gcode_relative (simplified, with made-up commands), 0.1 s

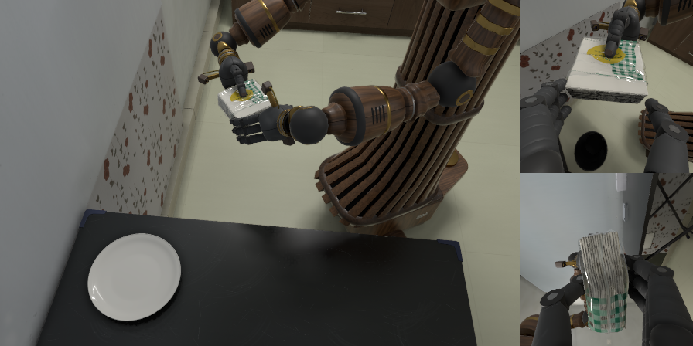R 536 -16 895, 12 99 4, -4 5 -100, 31, tips 0 -24 144, 23 23 146, 0 24 146, -23 24 146. L 524 69 900, 14 -75 -65, -98 -18 0, 118, tips 0 69 145, 23 -63 147, 0 -66 147, -23 -63 147. Camera 808 750 1713, -22 -53 -82, -93 37 1

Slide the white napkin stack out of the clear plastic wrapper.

T1 G91 G1 X0.0 Y0.0 Z0.0 A0.0 B0.0 C0.0 S15.1
T2 G91 G1 X-0.2 Y-0.9 Z-0.9 A0.0 B0.0 C0.0 S110.7
